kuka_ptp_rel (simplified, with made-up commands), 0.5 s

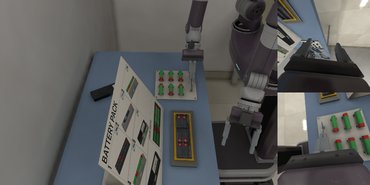R joints -16 20 39 115 103 41 9, 339 37 47, 6 68 -73, 100 -8 1, 0. L joints 48 2 26 140 27 -29 -9, 251 472 124, 24 59 -77, -92 38 0, 78. Torso joints 648. Camera 543 1000 896, 3 -71 -70, -100 -1 -4

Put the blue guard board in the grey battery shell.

R: PTP_REL {A1 -13.49, A2 5.59, A3 -13.96, A4 -5.68, A5 -12.80, A6 -4.44, A7 26.64}
R: GRIP(0.0)
L: PTP_REL {A1 -0.11, A2 0.06, A3 -0.03, A4 -0.02, A5 0.18, A6 -0.01, A7 -0.09}
